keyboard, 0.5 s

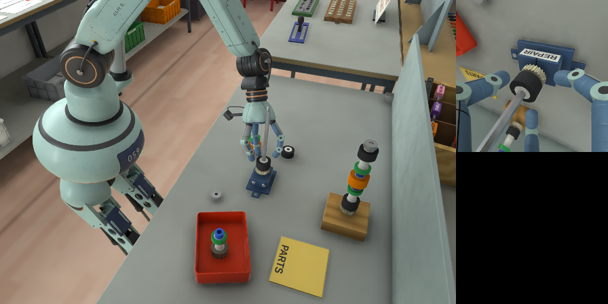R 102 655 762, 11 87 -48, 76 24 61, 60, tips 0 -38 147, 33 19 147, -33 19 146. Base. Camera 745, 1 65 76, 100 -1 0

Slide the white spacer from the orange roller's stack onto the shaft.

> a8 r36 w66 i14 j3 x24 thumb 0 14 1 index -10 -6 0 middle 11 -5 0
